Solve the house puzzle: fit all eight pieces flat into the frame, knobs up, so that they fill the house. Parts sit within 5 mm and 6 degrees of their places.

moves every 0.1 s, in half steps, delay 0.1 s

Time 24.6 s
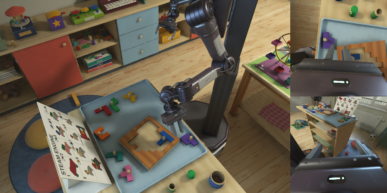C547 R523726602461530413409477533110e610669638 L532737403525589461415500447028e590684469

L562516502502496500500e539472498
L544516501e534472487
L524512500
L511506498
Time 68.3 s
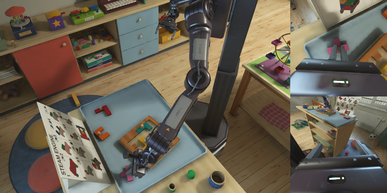C547 R523726602461530413409477533110e610669638 L467750362446584504507500600012e544657413

hold
L502488500
L502474502
L503452505500498500500
L503436507500494500500
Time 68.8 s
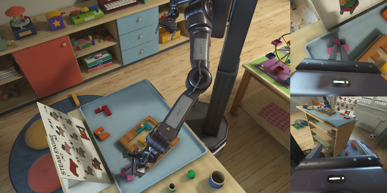C547 R522726602461530413408477533110e610669638 L467747362447585504507500600012e549655412

L504434513500486500500
L505442519500478500500
L508462524500470500500
L508482526500464500500
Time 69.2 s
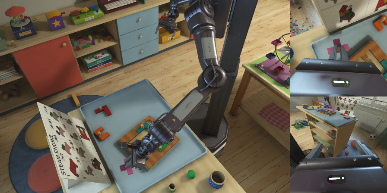C547 R523726602461530413409477533110e610669638 L468733365447585496493500600012e563656413

L508492528500462502500
L509496530500464502500
L511498530500464500500
L509500530500464500500
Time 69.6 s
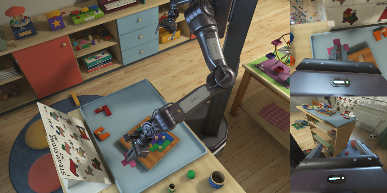C547 R523726602461530413408477533110e610669638 L469732370449585483469500595012e570661417

L509500530500464500500
L511500530500464500500
L511498530500462500500
L512498528500462500500
